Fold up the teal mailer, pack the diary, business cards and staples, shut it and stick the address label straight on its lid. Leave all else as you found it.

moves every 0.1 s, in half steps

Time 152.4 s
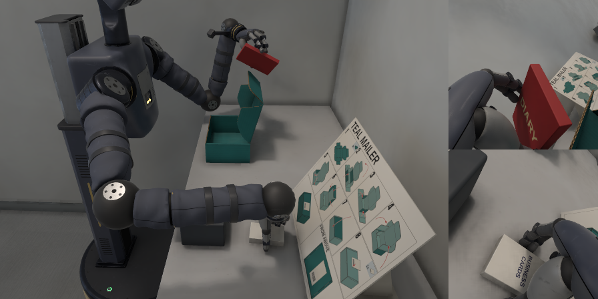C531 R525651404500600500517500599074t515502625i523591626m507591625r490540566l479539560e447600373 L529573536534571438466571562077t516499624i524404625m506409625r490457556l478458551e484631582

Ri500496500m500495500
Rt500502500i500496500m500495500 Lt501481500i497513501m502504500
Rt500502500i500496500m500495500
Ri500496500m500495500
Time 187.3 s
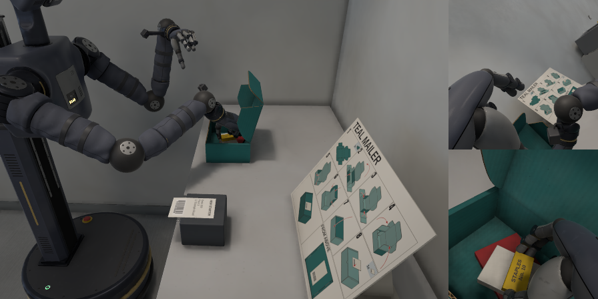C531 R503642522491594533596500527049t516513624i524577625m507578625r490543556l478542551e432612439 L467573539534571439465570562096t515510623i523397625m506396626r490460566l479460559e423631583

Rt500503500i500499500m500499500 L546504480513472522500t500484501i500515501m500511500e524472499
Rt500499500i500501500m500501500 L577506467522452536500t500486501m500511500e546446498
Rt500498500i500503500m500502500 L590508461525444541500t500488500i500511500m500511500e556430493
R499490498t500497500i500504500m500503500 L593508462526442543500t500487500i500511500m500511500e561420479
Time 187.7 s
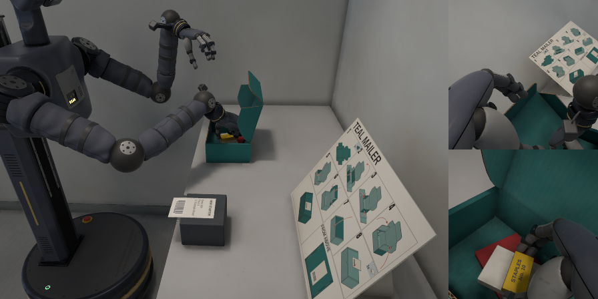C531 R503642522491594533596500527054t516511624i524580625m507580625r490543556l478542551e432612439 L483575534530588462429547553065t515492625i523414626m506410626r490460566l479460559e431621583

R497458499t500495500i500506500m500506500r500500501l500500501 L593506462526442543500t500494500i500511500m500512500e559404480
R487430502t500493500i500509500m500509500r500500503l501498503 L598506463526444539500t500496500i500504500m501511500e554394478
R462418503503498501500t500495500r500499503l501498505 L611504468523450533500t500497500i500504500m501505500e547396464
R439426494505498502500r500498507l500499503 L619504471518460527500m500504500e539392466
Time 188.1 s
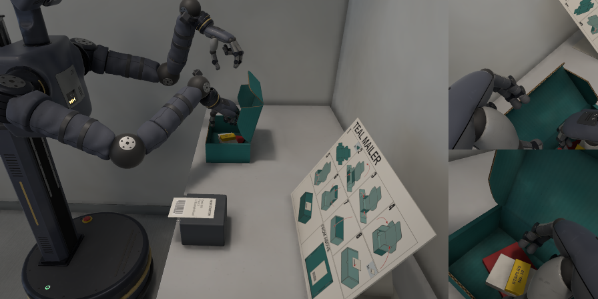C531 R497627523490593535596500528069t516504624i524589625m507589625r490542559l479540555e434608437 L505577527512598487405515526049t515485625i523422626m507421626r490460566l479460559e443600577

R432452460512496505500r500499504l500500502 L622502481510478515500t500501500i500501500m500501500e525400483
R436478424517494507500r500500504l500500502 L618502491504490503500t500496499i500503499m500504499r500500499e515424480
R460494395519494506500r500500502 L608512494t499500500i500501500m500501500r499500500
R483500379519494506500r500500502l500500502 L588520493t500495499i500503499m500503499r500500499
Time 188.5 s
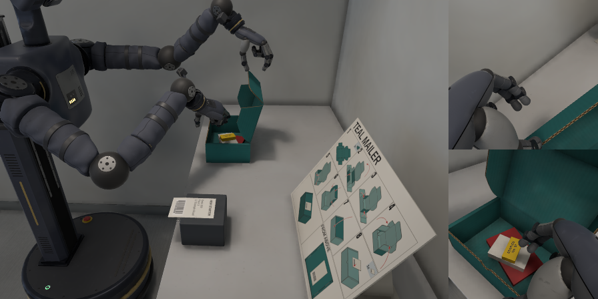C531 R486622505486588545595500531070t515504624i524589625m507589625r490541564l478540557e427611419 L529579525508599491402509519044t515483624i523424625m506424625r490460566l478460559e447582570

R493504372517494507500r500500502l500500502 L549514496t499500500i500499500m500499500r500500501
R496504373517494507500r500500502
R502504377517494507500r500499501 Lt500501500
R519510388517494507500
